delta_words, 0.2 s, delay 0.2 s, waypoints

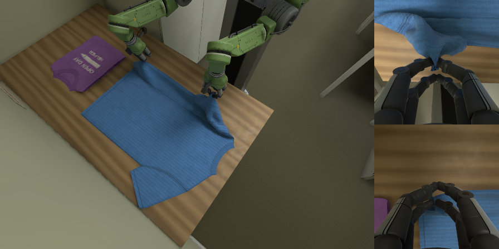R -212 757 733, 21 94 26, 78 0 -62, 0, tips 18 -3 147, 18 6 148, -18 4 145, -18 -12 145. L 128 701 482, 9 99 11, -79 0 62, 0, tips 18 4 147, 18 -11 146, -18 -5 148, -18 5 147. Base. Camera 1576, 1 91 41, 100 -1 0

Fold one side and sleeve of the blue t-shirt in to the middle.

R down 2 tipaway 0t500531478i500454463m500461470r500540473 L right 1 down 2 tipnear 1t500484491i500521490m500524486r500477487
